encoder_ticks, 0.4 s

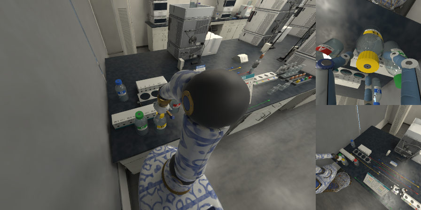R joints -33 0 -42 136 4 29 -90, 410 -41 222, 26 0 -97, 19 98 5, 81, tips 0 -48 147, 42 24 147, -42 24 147. Torso joints 576. Base. Camera 13 124 797, 62 -23 -75, -35 -94 0
1667,2051,1575,3595,2096,2378,1025,81,0,-48,147,42,24,147,-42,24,147,576,0,0,2048

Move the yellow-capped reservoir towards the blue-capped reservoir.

1677,2081,1576,3612,2152,2339,970,65,0,-39,147,33,19,147,-33,19,147,576,0,0,2048
